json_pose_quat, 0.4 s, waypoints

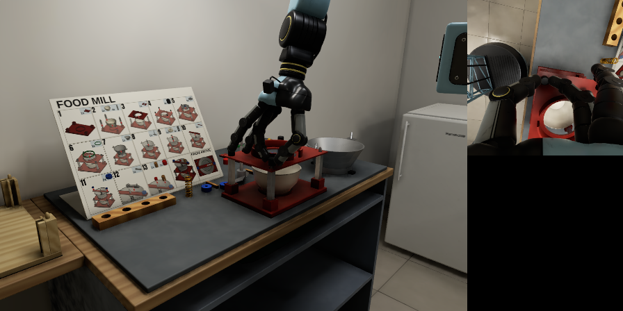R 478 7 161, 9 29 -95, 99 -17 4, 12, tips 0 -19 175, 30 94 176, 0 16 178, -30 94 176. Base. Camera 175 722 393, 47 -83 -29, -87 -50 0
{"arm": {"position": [0.478, 0.007, 0.161], "rotation": [0.082, -0.752, -0.641, -0.132], "gripper": 0.012, "thumb": [0.000, -0.019, 0.175], "index": [0.030, 0.094, 0.176], "middle": [0.000, 0.016, 0.178], "ring": [-0.030, 0.094, 0.176]}, "base": [0.000, 0.000, 0.000]}

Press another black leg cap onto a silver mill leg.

{"arm": {"position": [0.478, 0.007, 0.151], "rotation": [0.082, -0.752, -0.640, -0.132], "gripper": 0.000, "thumb": [0.000, -0.012, 0.172], "middle": [0.000, 0.004, 0.173]}}
